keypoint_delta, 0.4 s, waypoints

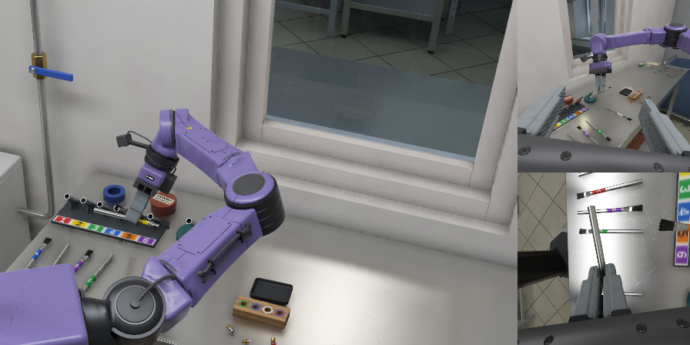R -194 1081 1448, -39 89 -22, 11 29 95, 8. L -527 901 1278, 90 7 42, 41 18 -90, 94. Camera 1243, 3 55 83, 100 -6 0

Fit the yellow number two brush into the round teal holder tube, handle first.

R538500500461486535480490506 L500500500
